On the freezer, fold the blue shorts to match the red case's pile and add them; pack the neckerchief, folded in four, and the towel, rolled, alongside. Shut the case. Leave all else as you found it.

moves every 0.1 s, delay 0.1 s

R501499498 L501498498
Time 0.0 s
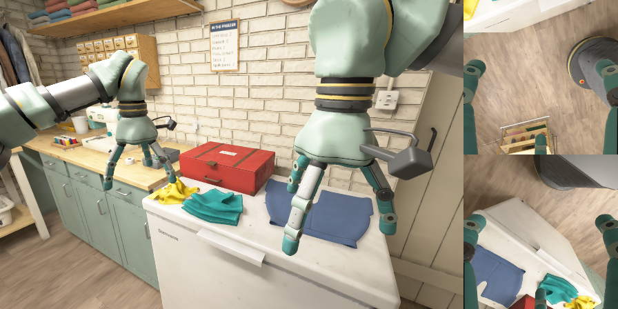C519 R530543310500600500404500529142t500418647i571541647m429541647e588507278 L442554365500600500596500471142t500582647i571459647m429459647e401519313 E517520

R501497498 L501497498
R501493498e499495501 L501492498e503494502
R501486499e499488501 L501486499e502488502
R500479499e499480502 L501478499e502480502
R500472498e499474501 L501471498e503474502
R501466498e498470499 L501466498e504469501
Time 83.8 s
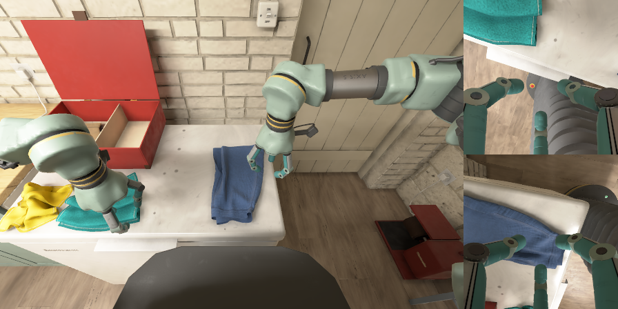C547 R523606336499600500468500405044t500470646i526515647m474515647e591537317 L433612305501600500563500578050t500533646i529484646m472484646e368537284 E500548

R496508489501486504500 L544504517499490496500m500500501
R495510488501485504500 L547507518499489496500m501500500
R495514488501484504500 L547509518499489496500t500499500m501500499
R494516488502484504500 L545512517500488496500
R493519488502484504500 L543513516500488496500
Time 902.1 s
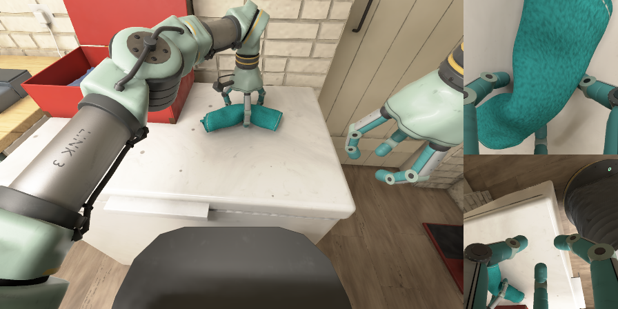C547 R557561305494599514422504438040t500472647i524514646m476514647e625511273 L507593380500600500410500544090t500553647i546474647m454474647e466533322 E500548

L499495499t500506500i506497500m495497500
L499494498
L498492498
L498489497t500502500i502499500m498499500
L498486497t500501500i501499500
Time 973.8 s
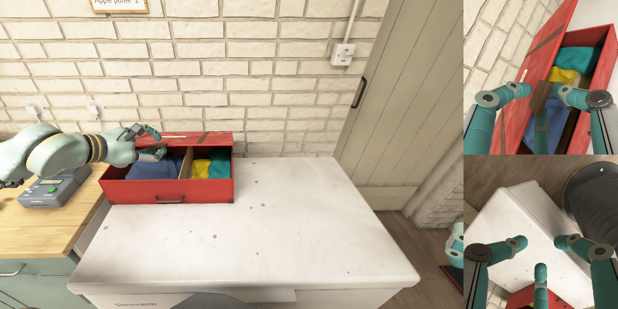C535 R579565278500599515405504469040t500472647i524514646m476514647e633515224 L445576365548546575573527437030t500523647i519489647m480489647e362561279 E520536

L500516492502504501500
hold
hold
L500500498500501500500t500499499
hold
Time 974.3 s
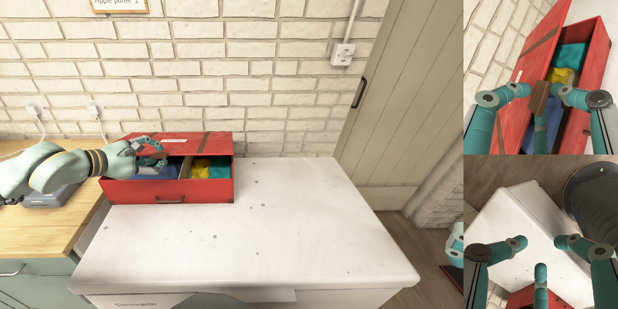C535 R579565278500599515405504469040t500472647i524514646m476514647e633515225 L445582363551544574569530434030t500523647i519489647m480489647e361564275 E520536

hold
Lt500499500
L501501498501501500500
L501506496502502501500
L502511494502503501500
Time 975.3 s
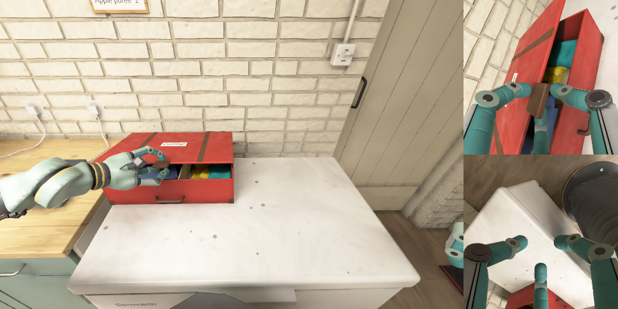C535 R579565278500599515405504469040t500472647i524514646m476514647e633515225 L446590361554542573565535432029t500522647i519489647m479489647e360565273 E520536

L502518494503502503500
L502517495503502503500
L501516496503502502500e501507499
L501514496503502502500t500501500m502500499
L501513497503502502500m503501499
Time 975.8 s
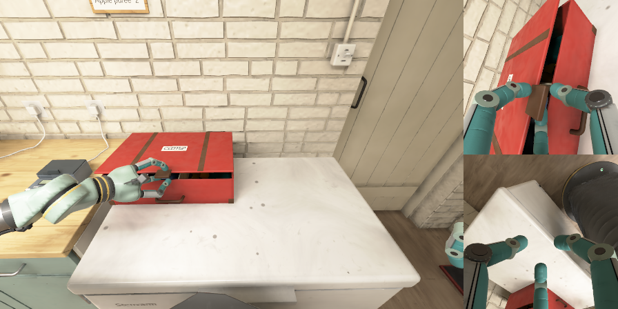C535 R579565278500599515405504469040t500472647i524514646m476514647e633515225 L447598359555541573561540432030t500522646i519489647m479488647e360567272 E520536

L501511497502501502500
L500510498502501502500
L500508498502501502500m503501499
L500507498m504500499
L500506498501501502500
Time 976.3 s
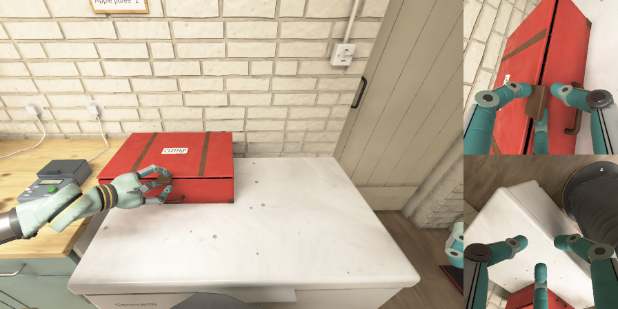C535 R579565278500599515405504469040t500472647i524514646m476514647e633515225 L447603359555540573559544432030t500523647i519489647m479489647e360570271 E520536

L500506499
L500505499501501501500
L500504499
L499503498m500501500
L499501498500500501500m498500501
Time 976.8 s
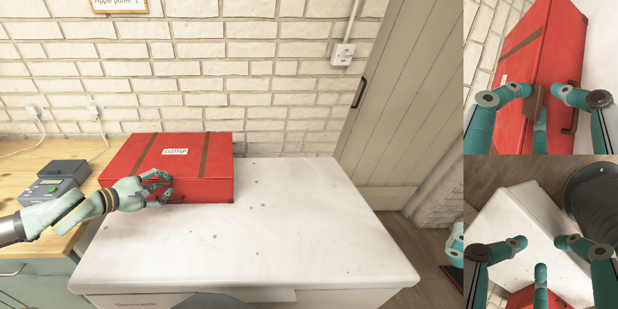C535 R579565278500599515405504469040t500472647i524514646m476514647e632515225 L447606359555540573557545432028t500523647i519489647m483488646e361570271 E520536

hold
L500499499
Lm499500500
hold
hold
hold
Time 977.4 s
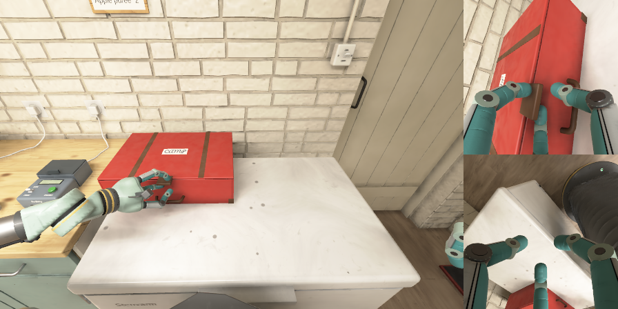C535 R579565278500599515405504469040t500472647i524514646m476514647e632515225 L446606359555541573557545432029t500523647i519489647m480489647e361570271 E520536

hold
L499499497i501499500m499500500
L498500495t500503500i503498500m497498500
L496500492
L494500489t500503500i504498500m497498500
L492499487t500503500i504498500m497498500
L491499487t500503500m497498500
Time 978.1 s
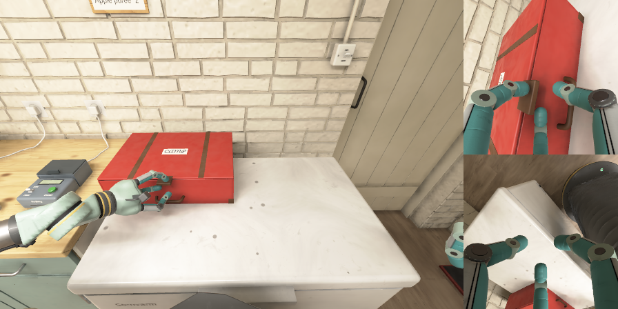C535 R579565278500599515405504469040t500472647i524514646m476514647e632515225 L445607356555541573557545432036t500526647i522487647m477487647e360571269 E520536

L490499486t500505500i504498500m496498500
L490498486
L491497486t500506500i505497500m495497500
L491496486t500503500i503498500m497498500
L490495486t500506500i506497500m494497500
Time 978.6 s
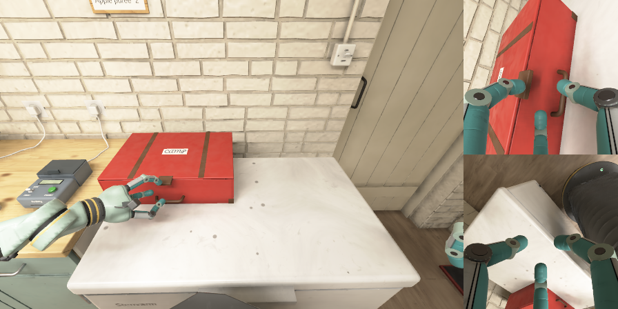C535 R579565278500599515405504469040t500472647i524514646m476514647e633515225 L441607351555541573557545432049t500533647i528484647m472484647e359571261 E520536

L490494486t500503500i503498500m497498500
L490493487t500506500i506497500m494497500
L491493487t500503500i503498500m497498500
L492492488t500507500i506496500m494496500
L492492488t500503500i503498500m497498500
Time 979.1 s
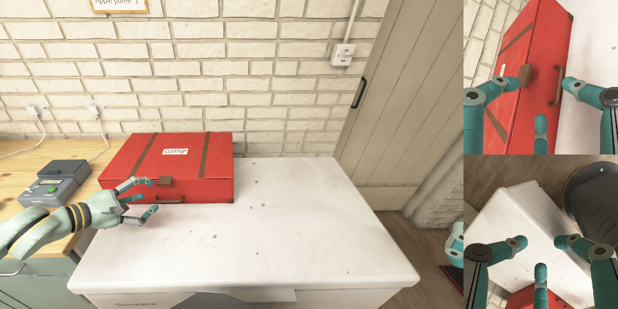C535 R579565278500599515405504469040t500472647i524514646m476514647e633515225 L437605346555541573557546432063t500539647i534480647m466480647e358568253 E520536

L493491488t500507500i507496500m493496500
L493490489t500503500i503498500m497498500
L493488489t500508500i507496500m493496500
L493487490t500503500i503498500m497499500
L494487490t500508500i507496500m493496500
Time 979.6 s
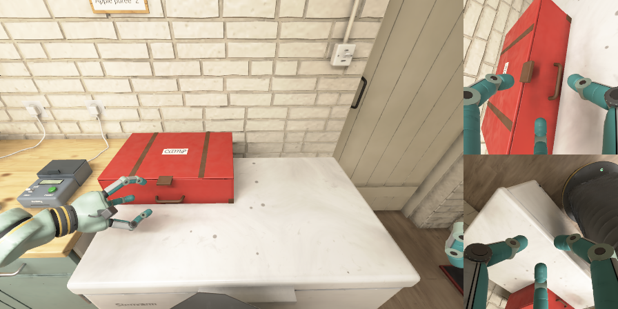C535 R579565278500599515405504469040t500472647i524514646m476514647e633515225 L434601342555541573557546432079t500548647i541476647m459476647e357563247 E520536

L494487491t500503500i503498500m497498500
L495489493t500506500i505497500m495497500
L497490495
hold
L499496498
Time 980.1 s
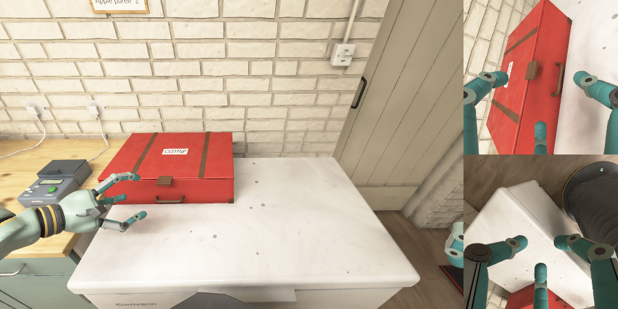C535 R579565279500599515405504469040t500472647i524514646m476514647e633515225 L432597339555541573557545432093t500555647i547473647m453473647e357557242 E520536

L499498498
hold
hold
hold
hold
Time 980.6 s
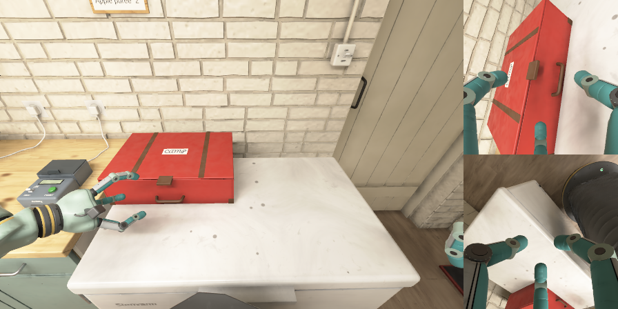C535 R579565279500599515405504469040t500472647i524514646m476514647e633515225 L432597339555541573557546432094t500555647i547472647m453473647e357556242 E520536

hold
hold
hold
hold
hold
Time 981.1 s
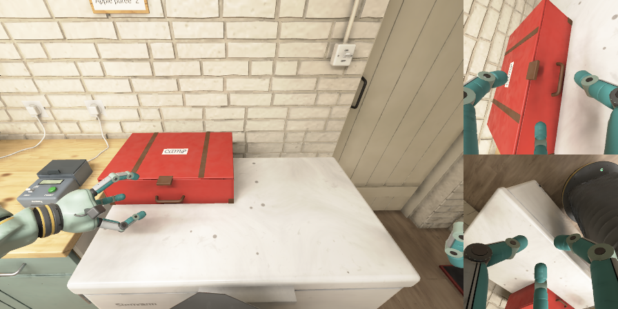C535 R579565279500599515405504469040t500472647i524514646m476514647e633515225 L432597339555541573557546432094t500555647i547472647m453473647e357556242 E520536

done
